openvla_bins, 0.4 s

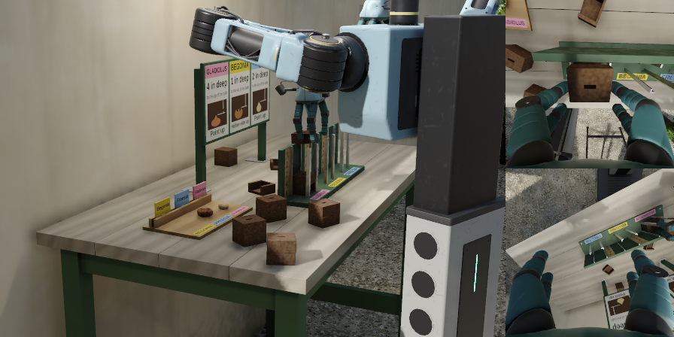R 337 -332 1920, 0 97 23, -75 15 -64, 112, tips 19 -66 131, 19 66 131, -19 66 131, -19 -66 131. L 151 -90 1752, 6 98 21, 41 -22 89, 51, tips 19 34 132, 19 -34 131, -19 -43 131, -19 43 131. Base. Camera 498, 0 -97 -24

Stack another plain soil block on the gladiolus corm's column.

128 128 128 128 128 128 255 128 128 128 128 128 128 128 128 128 128 128 128 128 134 129 127 131 128 83 128 128 128 128 128 128 128 128 128 128 128 128 128 128 128
